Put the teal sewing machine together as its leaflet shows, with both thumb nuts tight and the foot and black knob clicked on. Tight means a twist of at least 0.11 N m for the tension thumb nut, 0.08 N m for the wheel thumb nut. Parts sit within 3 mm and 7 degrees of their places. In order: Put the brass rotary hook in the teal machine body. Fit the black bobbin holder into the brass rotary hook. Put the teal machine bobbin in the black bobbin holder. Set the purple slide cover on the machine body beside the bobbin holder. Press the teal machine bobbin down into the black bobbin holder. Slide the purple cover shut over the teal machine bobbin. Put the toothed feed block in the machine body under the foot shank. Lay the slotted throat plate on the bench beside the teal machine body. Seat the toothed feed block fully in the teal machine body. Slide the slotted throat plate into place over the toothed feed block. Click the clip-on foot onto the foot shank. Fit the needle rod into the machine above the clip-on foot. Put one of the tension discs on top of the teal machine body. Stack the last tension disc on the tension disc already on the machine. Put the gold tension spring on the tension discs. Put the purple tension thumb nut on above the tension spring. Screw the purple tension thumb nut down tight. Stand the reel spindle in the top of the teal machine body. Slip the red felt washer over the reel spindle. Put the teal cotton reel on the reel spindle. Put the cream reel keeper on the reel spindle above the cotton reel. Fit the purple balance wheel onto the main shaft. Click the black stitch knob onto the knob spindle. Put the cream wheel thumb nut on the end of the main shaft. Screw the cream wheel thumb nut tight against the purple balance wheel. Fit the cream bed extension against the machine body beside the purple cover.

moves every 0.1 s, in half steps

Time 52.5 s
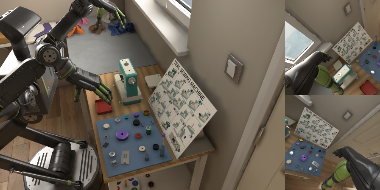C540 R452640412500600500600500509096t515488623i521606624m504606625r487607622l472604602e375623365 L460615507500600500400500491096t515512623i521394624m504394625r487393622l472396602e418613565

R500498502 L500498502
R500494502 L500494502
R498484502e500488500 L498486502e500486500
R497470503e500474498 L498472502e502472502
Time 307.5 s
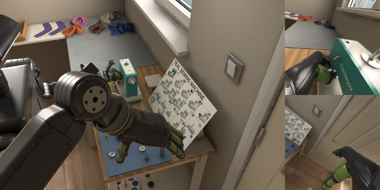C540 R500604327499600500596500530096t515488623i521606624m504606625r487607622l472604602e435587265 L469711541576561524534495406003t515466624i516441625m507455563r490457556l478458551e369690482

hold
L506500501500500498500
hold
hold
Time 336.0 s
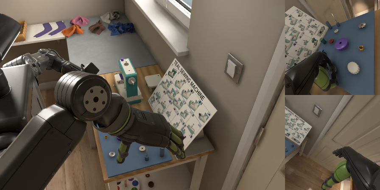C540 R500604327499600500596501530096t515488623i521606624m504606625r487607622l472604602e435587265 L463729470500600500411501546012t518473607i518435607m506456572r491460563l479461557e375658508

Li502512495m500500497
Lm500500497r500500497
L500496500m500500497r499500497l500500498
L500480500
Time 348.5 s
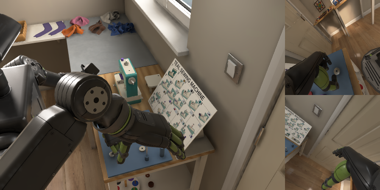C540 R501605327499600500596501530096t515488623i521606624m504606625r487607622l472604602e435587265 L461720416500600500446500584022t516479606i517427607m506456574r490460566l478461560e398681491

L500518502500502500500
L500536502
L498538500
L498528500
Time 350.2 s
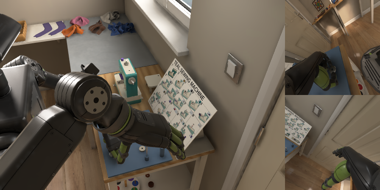C540 R501605327499600500596501530096t515488623i521606624m504606625r487607622l472604602e435587265 L461728416500600500447500585012t518471606i517433608m507456574r490460566l478461560e396683489

Li501506498m500500497r500500498l501500498
Lt500497499r500500497l500500497
Li501505498m500500497
Lt500495498i501506498m500500497r500499498l500499498
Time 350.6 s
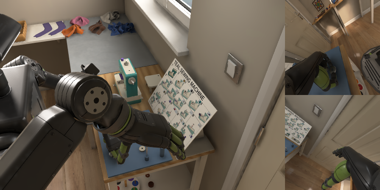C540 R501605327499600500596501530096t515488623i521606624m504606625r487607622l472604602e435587265 L462728416500600500447500585012t517472606i518435608m507456571r490460563l479461557e396683489

Lm500500497r500499498l500499498
L498496502t500494498i501507498r500499498
L500478502
L500456508t501492497i502509496m500500498r500499498l500500498
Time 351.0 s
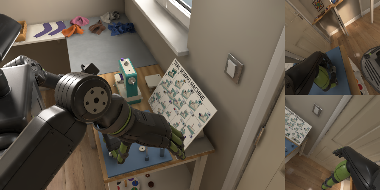C540 R501605327499600500596501530096t515488623i521606624m504606625r487607622l472604602e435587265 L461727416500600500447500585011t517472607i518435608m507456568r490459561l478460555e396683490

L502436529500494500500
L503426552500490500500t501490496i501510495m500500498r499499498
L505426573500488500500
L504432585500488500500t501489496i501511495m500499498r500500498l500499499
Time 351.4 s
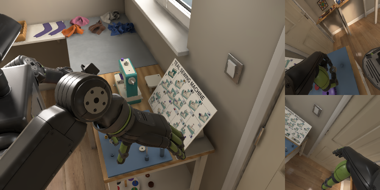C540 R501605327499600500596501530096t515488623i521606624m504606625r487607622l472604602e435587265 L462712426500600500441500581011t518472607i517435608m507456566r490458559l478460553e395675497

L505438589500488500500
L505442589500488500500t501488494i502512494m500499498r500499498l500499498
L507446592500488500500
L506448593500488500500
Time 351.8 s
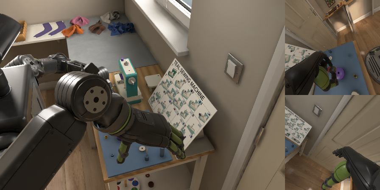C540 R501605327499600500596501530096t515488623i521606624m504606625r487607622l472604602e435587265 L464700445500600500434500575012t518472607i517435608m507455564r490457557l478459552e388662507

L506448593500490500500
L506448593500490500500
L508450596500488500500
L506452595500488500500
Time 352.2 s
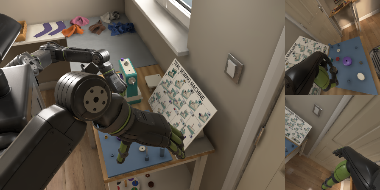C540 R501604327499600500596501530096t515488623i521606624m504606625r487607622l472604602e435587265 L466689466501600500428501570012t518472607i517435608m507455564r490457557l478459551e380650511

L506452595502488500500t500487494i502513494m500500499r500500499
L508452596502488500500
L508454596500490502500
L508456596500490502500
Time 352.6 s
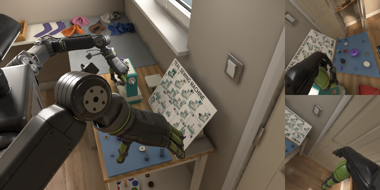C540 R500604327499600500596501530096t515488623i521606624m504606625r487607622l472604602e435587265 L467679487500600500422500563012t518472607i517435608m507455563r490457556l478459551e377644513

L508456596502488500500
L508458598502488500500
L509460600500488500500
L511466599500486500500
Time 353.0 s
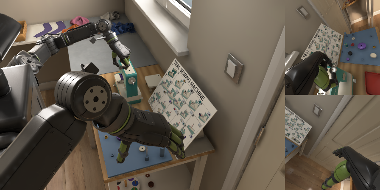C540 R500604327499600500596501530096t515488623i521606624m504606625r487607622l472604602e435587265 L470670509500600499417500556012t518472607i517435608m507455563r490457556l478459551e381642513

L513478599502486500500
L515490593504486501500
L514510567502488500500
L512526537
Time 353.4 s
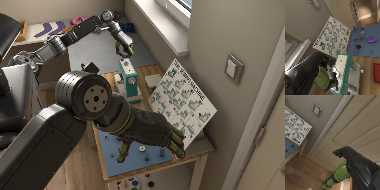C540 R501604328499600500596501530096t515488623i521606624m504606625r487607622l472604602e435587265 L473668528500600499412500547012t518472607i517435608m507455563r490457556l478459551e389643513

L507520514
L502504502502498498500
hold
L497498497502500500500
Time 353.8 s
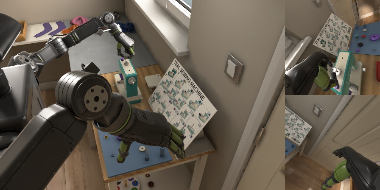C540 R501604328499600500596501530096t515488623i521606624m504606625r487607622l472604602e435587265 L474671531500600500411500546012t518472607i517435608m507455563r490457556l478459551e390644513

hold
hold
hold
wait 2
L499496496
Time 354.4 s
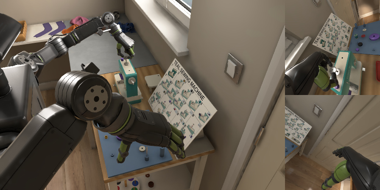C540 R501604328499600500596501530096t515488623i521606624m504606625r487607622l472604602e435587265 L474671530500600501411500546012t518472607i517435608m507455563r490457556l478459551e390644513

hold
L498496498
hold
hold
L498498500498500502500
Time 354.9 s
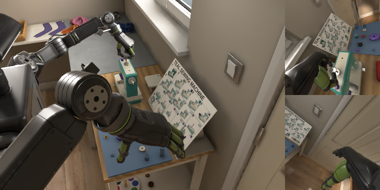C540 R501604328499600500596501530096t515488623i521606624m504606625r487607622l472604602e435587265 L474671530500600500411499546012t518472607i517435608m507455563r490457556l478459551e390644513

L498500498495500505500
L500502498492500507500
L500504498492500507500
L498504498495500505500
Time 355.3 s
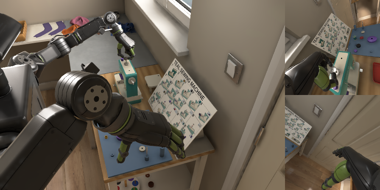C540 R501605328499600500596501530096t515488623i521606624m504606625r487607622l472604602e435587265 L474672530495600495411498546012t518472607i517435608m507455563r490457556l478459551e394644512

hold
L498500500
L498500500
L498502498
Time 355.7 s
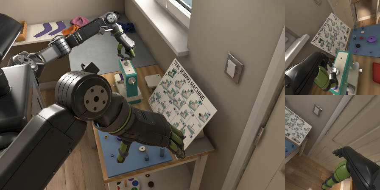C540 R501604328499600500596501530096t515488623i521606624m504606625r487607622l472604602e435587265 L474672530494600495411498546012t518472607i517435608m507455563r490457556l478459551e394644512

L498502498
hold
L498500500
hold
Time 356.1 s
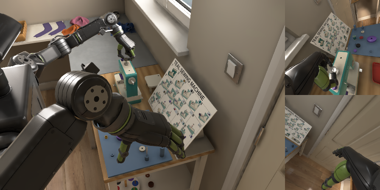C540 R501604328499600500596501530096t515488623i521606624m504606625r487607622l472604602e435587265 L474673530494600495411498546012t518472607i517435608m507455563r490457556l478459551e394645512

L498502498
L498502498
hold
L498502498
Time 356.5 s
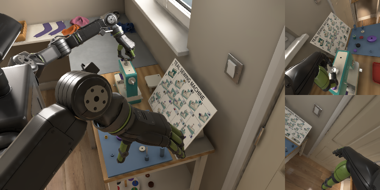C540 R501604328499600500596501530096t515488623i521606624m504606625r487607622l472604602e435587265 L474674530495600495411498546012t517472607i517435608m507455563r490457556l478459551e394645512

L498506498
L498508498
L498508498
L498506498
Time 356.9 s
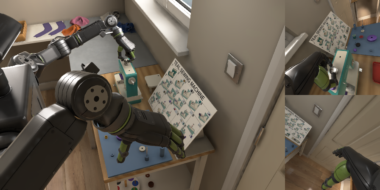C540 R501604328499600500596501530096t515488623i521606624m504606625r487607622l472604602e435587265 L474676530495600495411498546012t517472607i517435608m507455563r490457556l478459551e394646512

L498506498
L498508498
L498508498
L498508498
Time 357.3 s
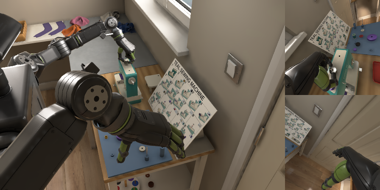C540 R501604328499600500596501530096t515488623i521606624m504606625r487607622l472604602e435587265 L474678530494600495411498546012t517472607i517435608m507455563r490457556l478459551e394646512

L498508498
hold
L496502499
hold
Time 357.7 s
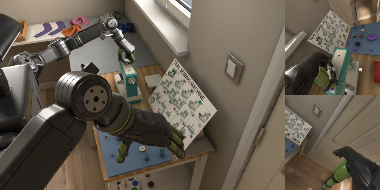C540 R501604327499600500596501530096t515488623i521606624m504606625r487607622l472604602e435587265 L474679530495600495411498546012t517472607i517435608m507455563r490457556l478459551e393647512

L498498500
hold
hold
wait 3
Lt500490496i502510496
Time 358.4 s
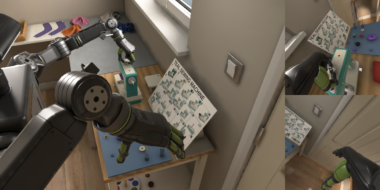C540 R501604327499600500596501530096t515488623i521606624m504606625r487607622l472604602e435587265 L474679530495600495411498546012t517472607i517435608m507455563r490457556l478459551e393647512

Lt500497499i501504499
Lt500501500i500499500
Lt500503500i500497500
Lt500506500i499494500
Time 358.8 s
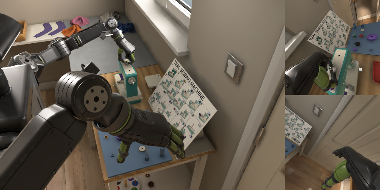C540 R501604328499600500596501530096t515488623i521606624m504606625r487607622l472604602e435587265 L474679530495600495411498546013t517473607i518435608m507455563r490457556l478459551e393647512

Lt500507501i499491500m500501505r500501502l501502502
Lt499505500i499494500m500502507r500502506l501502505
Lt499502499i499497499m500502508r500501504l500501504
L497494497m500500506r500501503l500501503
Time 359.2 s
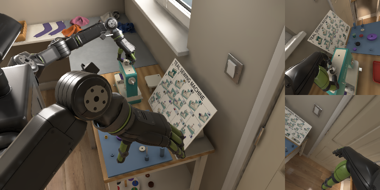C540 R501604328499600500596501530096t515488623i521606624m504606625r487607622l472604602e435587265 L474679530495600495411498546023t516480607i516427608m507457570r490459561l478460555e393647512

L495478495m500499504r500500502l500500502
L490464490
L479466473500504498500r500500502l501500502
L470476461500508498500m500500501r500500502
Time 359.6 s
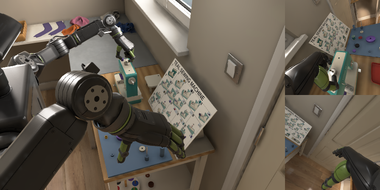C540 R501605328499600500596501530096t515488623i521606624m504606625r487607622l472604602e435587265 L473675528495600495412498547023t516480606i517427607m507456573r490459562l478461557e390645512

L478486471500506500500r500500502l500500502
Lr500500502l500500502
hold
Lr500501501
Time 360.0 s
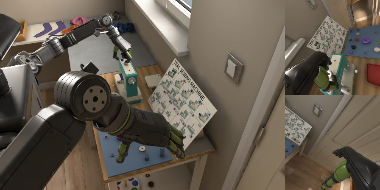C540 R500604327499600500596501530096t515488623i521606624m504606625r487607622l472604602e435587265 L469673524495600495413498550023t516480606i516427607m507456574r490459565l478461559e387644513

Lr500501501
hold
Lt501500501i500499502m500500501
Lt501504509i500492511m499499512
Lt501515516i502480517m498490532
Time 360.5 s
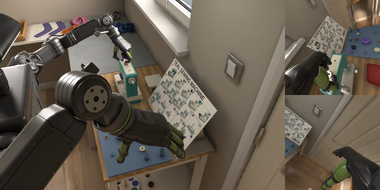C540 R501604328499600500596501530096t515488623i521606624m504606625r487607622l472604602e435587265 L469673524495600495413498550025t517480609i516425611m506456577r490460566l478461559e387644513

Lt498527516i506472514m499462547
Lt499526508i505476505m500441538
Lt500518501i506489500m501454519
Lt499508498i503497499m501473502
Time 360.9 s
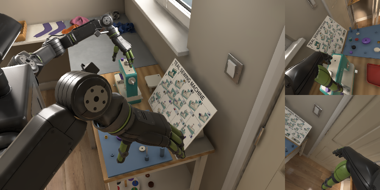C540 R501604328499600500596501530096t515488623i521606624m504606625r487607622l472604602e435587265 L469673524495600495413498550093t516509624i522395624m505405626r490460566l478461559e387644513

Li502499500m501488499
hold
L497498497t499495501i500504501m501505500
L489498483500502498500t500483501i500515501m500513500
